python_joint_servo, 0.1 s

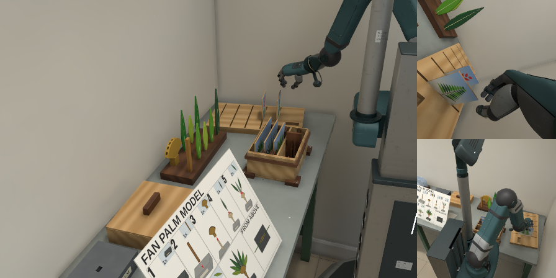R joints -59 26 133 -36 -32, 328 442 164, 48 17 -86, 8 97 23, 20, tips 15 29 124, 21 64 125, 4 64 125. Torso joints 688. Base. Camera -1250 269 833, 82 27 -50, 29 -96 -5
arm.servo_j([-1.037, 0.446, 2.329, -0.624, -0.564])
arm.gripper.move(0.020)
arm.move_thumb(0.015, 0.029, 0.124)
arm.move_index(0.021, 0.064, 0.125)
arm.move_middle(0.004, 0.064, 0.125)
torso.move(0.688)
base.move(0.000, 0.000, 0.000)

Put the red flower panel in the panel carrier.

arm.servo_j([-1.097, 0.486, 2.191, -0.464, -0.580])
